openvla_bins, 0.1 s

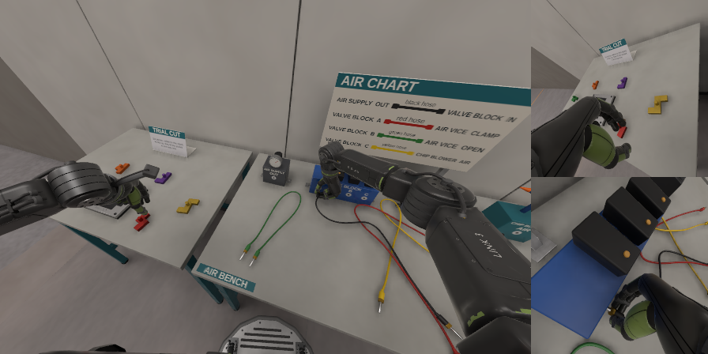R 230 69 751, -42 54 73, 85 50 12, 8, tips 15 34 124, 23 57 125, 6 57 125, -10 43 56, -22 42 51. L -356 84 517, 0 72 70, 46 62 -64, 27, tips 15 -26 124, 23 -68 125, 6 -68 125, -10 -40 66, -21 -39 60. Base. Camera 629, 0 -71 -70

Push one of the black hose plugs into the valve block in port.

129 126 130 128 128 128 0 128 128 128 128 128 128 128 128 128 128 128 128 128 128 128 128 128 128 128 128 128 72 128 128 128 128 128 128 128 128 128 128 128 128 128 128 128 128 128 128
